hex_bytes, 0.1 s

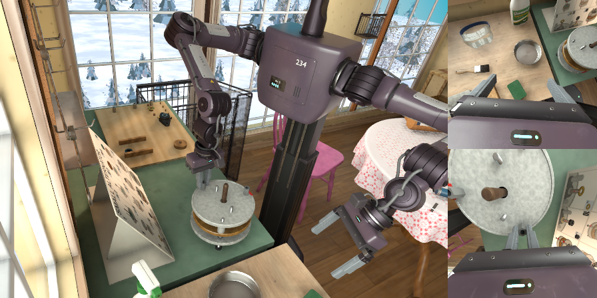R 6 676 766, 0 100 0, -83 0 -55, 16. L 303 577 456, -56 83 -8, -13 0 99, 110. Base. Camera 836, 6 57 82, 99 -11 0

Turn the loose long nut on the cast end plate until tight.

8008008007FF803AB0FFD800800800800800800000800800800
